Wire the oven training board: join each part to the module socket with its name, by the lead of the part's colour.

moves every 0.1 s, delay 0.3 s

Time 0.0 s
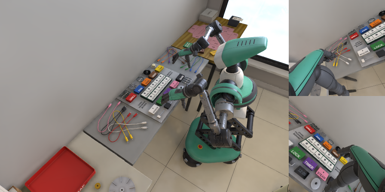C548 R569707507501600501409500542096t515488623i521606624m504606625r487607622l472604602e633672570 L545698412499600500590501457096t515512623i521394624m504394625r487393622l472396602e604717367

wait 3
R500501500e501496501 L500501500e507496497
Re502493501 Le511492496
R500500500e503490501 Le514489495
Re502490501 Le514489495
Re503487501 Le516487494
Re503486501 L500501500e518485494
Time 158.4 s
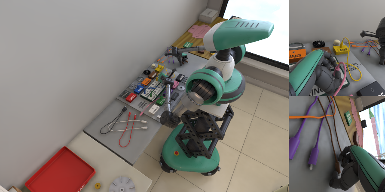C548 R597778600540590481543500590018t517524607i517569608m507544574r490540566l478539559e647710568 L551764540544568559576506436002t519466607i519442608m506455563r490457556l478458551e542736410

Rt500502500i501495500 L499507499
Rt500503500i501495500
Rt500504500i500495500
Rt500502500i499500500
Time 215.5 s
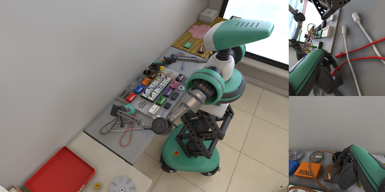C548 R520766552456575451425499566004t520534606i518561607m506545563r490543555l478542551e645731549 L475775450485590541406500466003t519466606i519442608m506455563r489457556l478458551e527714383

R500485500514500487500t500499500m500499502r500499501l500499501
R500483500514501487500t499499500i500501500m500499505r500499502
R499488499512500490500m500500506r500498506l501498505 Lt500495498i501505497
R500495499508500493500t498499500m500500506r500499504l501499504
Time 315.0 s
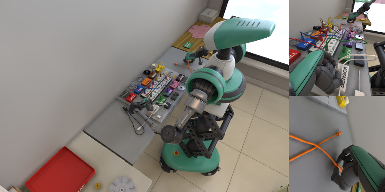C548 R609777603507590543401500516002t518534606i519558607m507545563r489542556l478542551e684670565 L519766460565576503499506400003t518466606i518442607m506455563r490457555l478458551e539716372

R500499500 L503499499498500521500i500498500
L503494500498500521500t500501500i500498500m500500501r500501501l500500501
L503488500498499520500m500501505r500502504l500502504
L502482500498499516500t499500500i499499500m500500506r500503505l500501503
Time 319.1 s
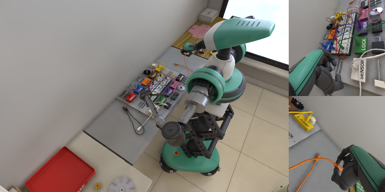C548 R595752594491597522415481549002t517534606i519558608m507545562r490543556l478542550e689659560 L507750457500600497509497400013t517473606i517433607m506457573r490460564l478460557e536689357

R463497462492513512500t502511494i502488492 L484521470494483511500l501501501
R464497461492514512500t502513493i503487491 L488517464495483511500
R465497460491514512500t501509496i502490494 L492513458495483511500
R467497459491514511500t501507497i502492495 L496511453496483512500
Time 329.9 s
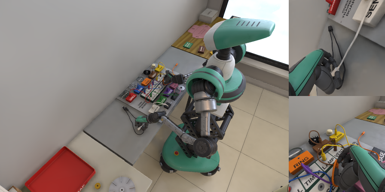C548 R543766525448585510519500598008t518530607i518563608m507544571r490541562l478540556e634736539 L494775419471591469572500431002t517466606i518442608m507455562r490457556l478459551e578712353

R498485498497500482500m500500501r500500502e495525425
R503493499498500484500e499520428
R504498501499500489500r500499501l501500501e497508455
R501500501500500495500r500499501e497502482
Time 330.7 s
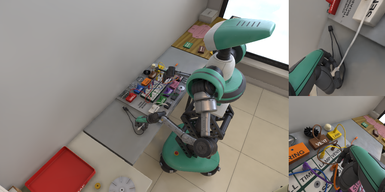C548 R543761524480598503519501598008t518531606i518563608m506543574r490540566l479540559e627743512 L494775419471591469572500431002t517466606i518442608m507455562r490457556l478459551e578712353

Rt500502500i500499500
R498499499499500496500t500502499i500498499e494500484
R496498498498500491500t500501500i500499500e486498467
R496499497498500488500t500504500i501495500e482495461
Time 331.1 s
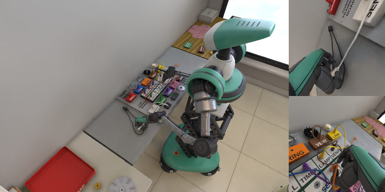C548 R543760524480598504519500598007t518531606i518563608m506543574r490540566l479539559e627743512 L494775419471591469572500431002t517466606i518442608m507455562r490457556l478459551e578712353

R497501498498500488500e484494467 L500500500
R499504499499500491500
R501505500t500499500i500499500
R503505502t500501498i500497498m500500499r500500499
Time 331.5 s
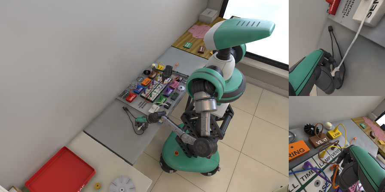C548 R542760524494600501519501598001t518535606i519559608m506543574r490540566l479539559e621741499 L494775419471591469572500431002t517466606i518442608m507455562r490457556l478459551e578712353

R504505502t501506496i501493496m500500497r500500497l501500498
R503505501t501510495i502490495m500500497l501500497e504502507
R501507500t501507497i501493497m500500497r500500497e503501509
R501511501t501506498i501494498m500500497r500500497l501500497e503501509
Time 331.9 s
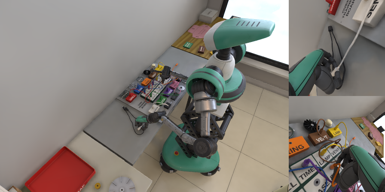C548 R543762524497600500519500598000t518536605i519556606m506543573r490540566l479539559e620741498 L494775419471591469572500431002t517466606i518442608m507455562r490457556l478459551e578713353

R501514501m500500497r500500497e504501507
R501514501m500500497r500500497l500500498e504502506
Rt501507498m500500497r500500497l500500498
Rt501508498i501493499m500500497l500501498
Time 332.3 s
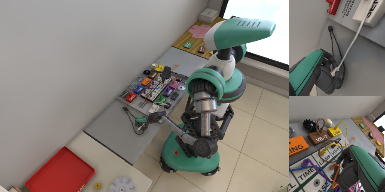C548 R543763524496600501519500598000t518537604i520555604m506544569r490540561l480539555e621741501 L494775419471591469572500431002t517466606i518442608m507455562r490457556l478459551e578712353

Rm500500497r500501498
Rm500501498l500501499
Rm500501498l500501499
R503513501r499501499
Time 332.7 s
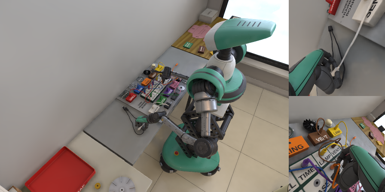C548 R543763524496600501519500598000t518537603i520555604m506544565r491540558l479540553e621742502 L494775419471591469572500431002t517466606i518442608m507455562r490457556l478459551e578713353

R505513502
R505513502e507502504
Ri500492498r500501499l500501499
R501510500
hold
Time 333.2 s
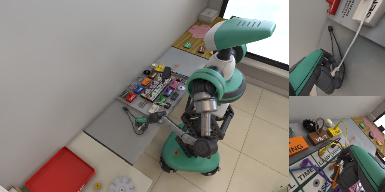C548 R544764525496600501520500598000t518537603i520555605m506545563r490541557l479541552e622742503 L494775419471591469572500431002t517466606i518442608m507455562r490457556l478459551e578713353

hold
R501511500t502510496i501491497r500501500 L502488506501500499500t500494497i501506497
Rt502512495i502489496 L504475511503500497500t500493496i501508496
R501507499t502506499i501495499m500500502r500500501l500499501 L503464514506501492500
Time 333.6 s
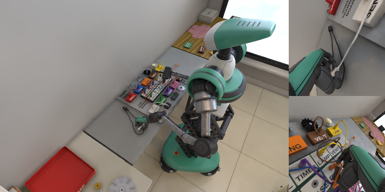C548 R544764525496600501520500598000t517537603i519555604m506545563r490542556l478542551e622742503 L494775419471591469572500431002t517466606i518442608m507455562r490457556l478459551e578712353

R501503499t501498502i499506502m500499507r500498506l501498506e500500492 L501461515509501487500t501493497
R501501499t500489503i498513503l501498505e500500490 L498460517511502484500t501492496
R501500500t500487503i498515503m500500508l500499503e500500492 L496462516512502483500t501490495i502510494
R503498500t499487503i498511502m500500505r500500502l500500502e502500495 L493468512512501483500t501489494i502511493
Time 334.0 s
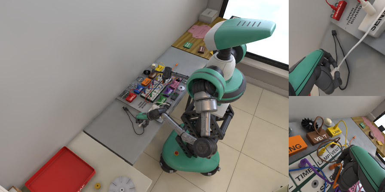C548 R544764525496600501519500598000t517537604i519555605m506544564r490542557l478541552e622742502 L496765423477594475572499430002t517465606i518442608m507455562r490457556l478459551e574708350

R505495500t500495501i499503501m500500504r500500502e503500494 L490475510512501483500t502487494i503513493
R506489505t500499500r500500502l500500502e502500493 L487484510513500483500t502492496i502509495l500499499
R505483512i500499500r500500502l500500502e499499494 L487491513513499483500t501493497i501507496
R505473522501498500500r500500502e495498496 L490495522512498483500
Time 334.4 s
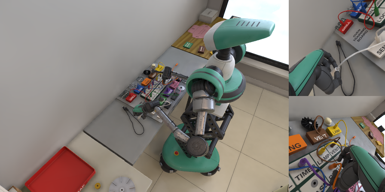C548 R545764525497600500519500598018t517524607i517570608m506544573r490541563l478539557e623742500 L495751429499600491569494428001t517465605i518442608m507455562r490457556l478459551e563704350

R505466528502495499500e493498501 L495495533512498484500e466488508
R505469527505490497500l501500501e497500513 L502495544512497486500i502509496
R504477521508486496500e503502526 L509494550511495487500t501491496i502510495
R503485516510483496500e509503535 L514495553510495489500t502489495i503511493
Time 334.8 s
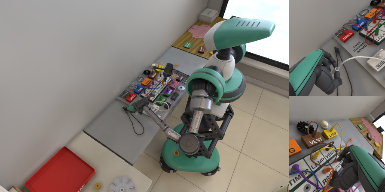C548 R547755531497600501518500598017t517524606i517569608m506543574r490540565l478539559e622742498 L492747437523597507568489427002t517465605i518442608m507455562r490457556l478458550e551701353

R502488513509482496500e511502533 L518495553510494490500t502487494i502513492e481509517
R501491511509482495500e512501527 L522496552510494492500t502486493i501514491
R501492510509483495500e513500522 L525497552510493493500t503485492i498515491
R501494509509483495500 L526498550509493494500
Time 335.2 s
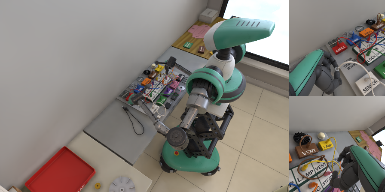C548 R549747539501599512497488599017t517524606i517569608m506543574r490541566l479539560e625743510 L496745457539589522569487429001t517465605i522443608m507455562r490457556l478458550e539699358

R501496509509483496500 L528497550509493495500i501515490
R501499507509482495500 L530498549509493496500t505486492
R501500507509482495500 L531500548509492497500t504490495i501512492
R501500507509482495500 L532507545510491498500t504492496i501510494
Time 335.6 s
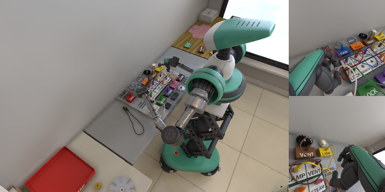C548 R550743544504597525472477593017t517524606i517569608m506543574r490541566l479539560e630743518 L507743478545582536574488434000t515464605i519442608m507455562r490457556l478458550e538711368

R501500508509483495500 L531515541512489498500t503494498i502507496
R501501508509483495500 L528525530513488499500t502492497i502509495
R501501509509483495500 L522531518513488500500t501490496i502510494
R501501509509483495500 L513530507509492501500t502488494i502512493
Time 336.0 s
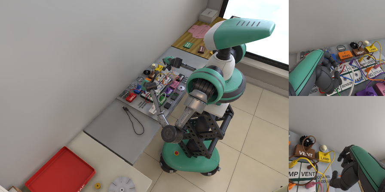C548 R550743547503593538448469580017t517524606i517569608m506543574r490541566l479539560e638742525 L519744498544574551581493442001t518465606i518442608m507455562r490457556l478458550e545726378

R501500510509483495500e521489525 L506523501505496501500t501486493i502514492
R501501511509483495500e522487526 L501513500t501487494i499513492
R501501512509483495500 L500506500t502489495i498511493
R501501512510483495500 Lt503488494i499512492
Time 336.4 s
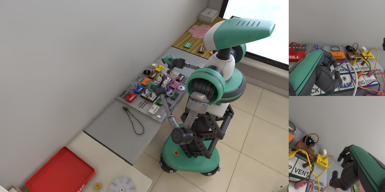C548 R550743551500587550429465561017t517524606i517569608m506543574r490541566l479539560e647739534 L527755505536565567588500452001t518465606i523443608m507455562r490457556l478458550e559733379

R502501513510483494500 Lt503486493i498513492
R503501514510483494500 Lt503488494i498512492
R503501515509483494500 Lt503490495i499511493
R502501516509483494500 Lt503488494i502513492
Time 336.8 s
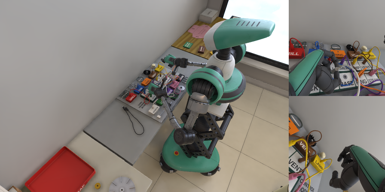C548 R550744556493580560414465537017t517524606i517569608m506543574r490541566l479539560e655732543 L527757505536564568588501453000t516464605i523443608m507455562r490457556l478458550e559733379

R503502517510483494500 Lt503486493i502514491
R503502517510483494500 Lt503484492i503515490
R504502517510483494500 Li503516490
R504501518510484494500
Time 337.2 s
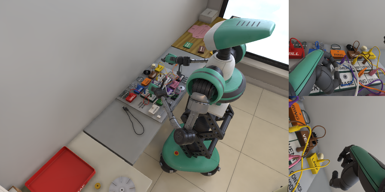C548 R551744562485572568405470511017t517524606i517569608m506543574r490541566l479539560e664722553 L527757505536564568588501453001t516465606i518443608m507455562r490457556l478458550e559733379

R504502519510484494500 Lt503484491
R504502520510484493500
R505502521510484493500
R507502521510484493500
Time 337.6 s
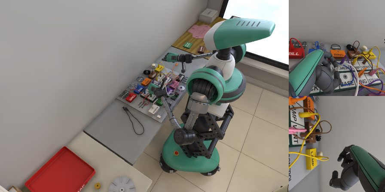C548 R553745569474563573404479485017t517524606i517569608m506543574r490541566l479539560e671709560 L527757505536564568588501453001t516464605i520443608m507455562r490457556l478458550e559733379

R508504522511484493500
R509505524511485492500
R511505525510486492500 Lt503488494i501513492
R514505524508489492500 Lt503487494
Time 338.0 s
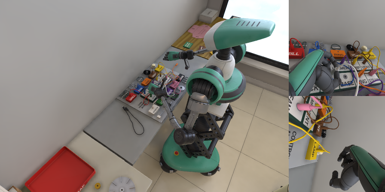C548 R554745577465557574407490464017t517524606i517569608m506543574r490541566l479539560e674699565 L527757505536564568588501453001t516464605i520443608m507455562r490457556l478458550e559733379

R516507522506493493500 Lt503486493i501515491
R517507519503498494500 Lt502490495i499511493
R518508516501501494500 Lt502493497i499508495
R518508512498505495500 Lt503491496i502510494
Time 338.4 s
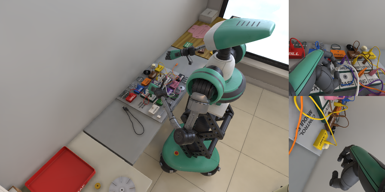C548 R559747586457551574416506446017t517524606i517569608m506543574r490541566l479539560e677687567 L527757505536564568588501453000t516464605i522443609m507455562r490457556l478458550e559733379

R519509510495509496500 Lt502489495i502511493
R519508507492513497500 Lt502487494i502513492
R518507504490515498500 Lt503486493i503514491
R515506502489516499500 Lt503484492i503516490
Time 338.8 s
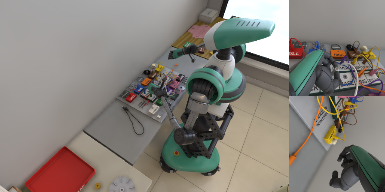C548 R566751593461553575417514447017t517524606i517569608m506543574r490541566l479539560e678680568 L527757505536564568588501453001t517465606i519442608m507455562r490457556l478458550e559733379

R513505501489517500500 Lt503489495i501512493
R510504500488517500500 Lt503488494i502513492
R508504499488516500500 Lt503489495i500512493
R507506498487516501500 Lt502493497i496507495
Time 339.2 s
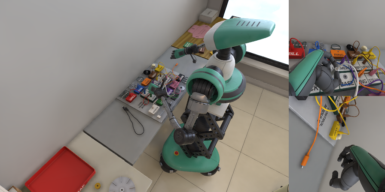C548 R574754595477564574408510462017t517524606i517569608m506543574r490541566l479539560e679676568 L527757505536564568588501453001t516465605i519443608m507455562r490457556l478458550e559733379

R506510498487516501500
R505514499487516502500 Li499508495
R504517500488516502500 Lt502491496i502510495
R503520499487515502500 Lt502489495i502512494
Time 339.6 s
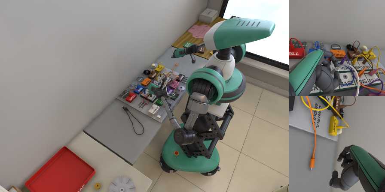C548 R579757594494577564401504486017t517524606i517569608m506543574r490541566l479539560e679677568 L527757505536564568588501453001t516465606i519442608m507455562r490457556l478458550e559733379

R502522499488514502500 Lt502487494i503513493
R501521500492510502500 Lt502486493i503514491
R500518499496505501500 Lt503484492i504516490
R500510499498502500500 Lt503484491
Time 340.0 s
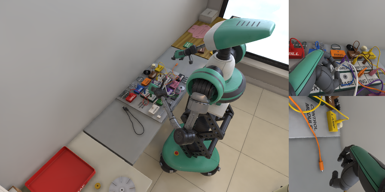C548 R580765593504587549400501507017t517524606i517569608m506543574r490541566l479539560e678684567 L527757505536564568588501453001t517465606i518442608m507455562r490457556l478458550e559733379

hold
R500500501
hold
hold
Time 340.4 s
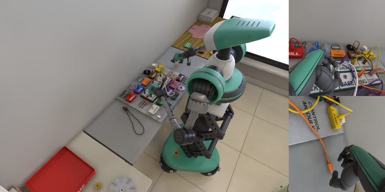C548 R581771593507590543401500514017t517524606i517569608m506543574r490541566l479539560e677689567 L527757505536564568588501453001t517465606i518443608m507455562r490457556l478458550e559733379

hold
L500495500500493500500
L500490500500486500500t502486493i503514491
L500491500500482500500i503514492
L500495500500482500500t502487494i503513492
L500500500500482500500t502488494
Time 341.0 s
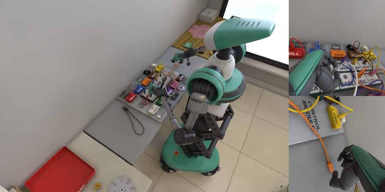C548 R580771593507590543401500514017t517524606i517569608m506543574r490541566l479539560e677689567 L527756505532564569591501458001t517465606i518443608m507455562r490457556l478458550e566736381

L500504500500482500500
L500507500500482500500i502512493e541504522
L500507500500483500500e532502517
L500505499500488500500e519500511
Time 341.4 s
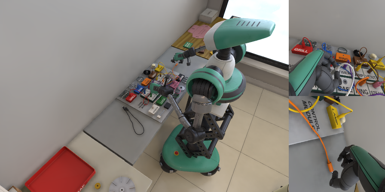C548 R581771593507590543401500514017t517524606i517569608m506543574r490541566l479539560e677689567 L526755505517564575597500478001t517465606i518443608m507455562r490457556l478458550e579740387

Le509500505
hold
L500500500t502490496i502510494
Lt502489495i502511493
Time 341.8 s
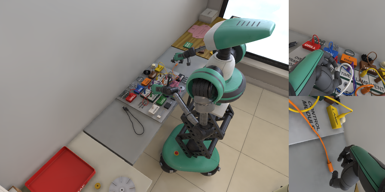C548 R581771593507590543401500514017t517524606i517569608m506543574r490541566l479539560e677689567 L525757505500564576600500500001t517465606i518442608m507455562r490457556l478458550e592741394

Li502512493
L500500500t502492496i502509495
L499501501t501495498i501506497
L498501501
